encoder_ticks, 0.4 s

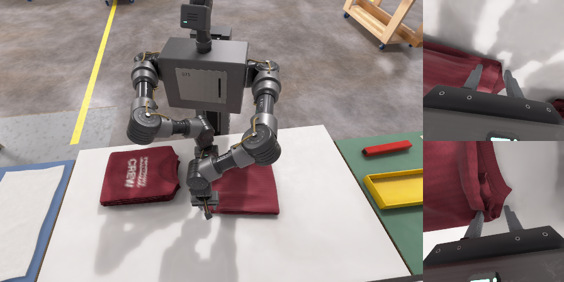R joints 94 -15 -117 117 -58 -11 28, 297 49 23, -1 9 -100, 17 -98 -9, 45. L joints 94 3 -120 85 -65 6 1, 525 85 22, -1 8 -100, 17 -98 -8, 48. Torso joints 720. Base. Camera 868 188 956, -60 -13 -79, -17 98 -3
3120,1881,713,3376,1389,1922,2363,45,3116,2087,685,3015,1303,2122,2062,48,720,0,0,2048

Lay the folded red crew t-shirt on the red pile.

3114,1881,708,3370,1391,1920,2358,45,3111,2086,682,3010,1306,2119,2059,48,720,0,0,2048
